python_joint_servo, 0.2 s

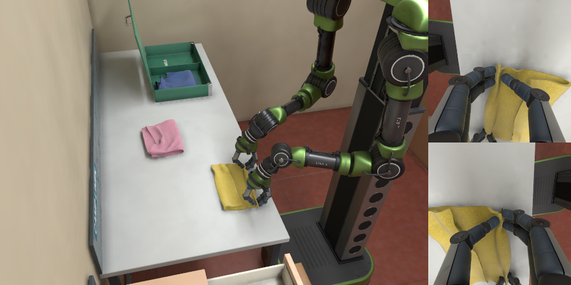R joints -29 -16 107 -25 -58 -140, 396 -94 815, 2 0 -100, -100 8 -2, 3, tips 0 -9 142, 12 12 145, -12 11 145. L joints -24 -15 106 -19 -54 -150, 413 106 817, 2 -1 -100, 100 1 2, 9, tips 0 12 144, 12 -15 146, -12 -14 147. Torso joints 698. Base. Camera 814 1033 1953, -19 -74 -65, -97 24 1
right.servo_j([-0.498, -0.278, 1.865, -0.435, -1.004, -2.440])
right.gripper.move(0.003)
right.move_thumb(0.000, -0.009, 0.142)
right.move_index(0.012, 0.012, 0.145)
right.move_middle(-0.012, 0.011, 0.145)
left.servo_j([-0.414, -0.260, 1.855, -0.331, -0.951, -2.614])
left.gripper.move(0.009)
left.move_thumb(0.000, 0.012, 0.144)
left.move_index(0.012, -0.015, 0.146)
left.move_middle(-0.012, -0.014, 0.147)
torso.move(0.698)
base.move(0.000, 0.000, 0.000)

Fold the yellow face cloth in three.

right.servo_j([-0.493, -0.272, 1.856, -0.433, -1.000, -2.445])
right.gripper.move(0.000)
right.move_thumb(0.000, 0.004, 0.135)
right.move_index(0.012, -0.001, 0.140)
right.move_middle(-0.012, -0.002, 0.140)
left.servo_j([-0.409, -0.252, 1.840, -0.328, -0.945, -2.616])
left.gripper.move(0.000)
left.move_thumb(0.000, 0.000, 0.139)
left.move_index(0.012, -0.004, 0.142)
left.move_middle(-0.012, -0.003, 0.142)
torso.move(0.697)
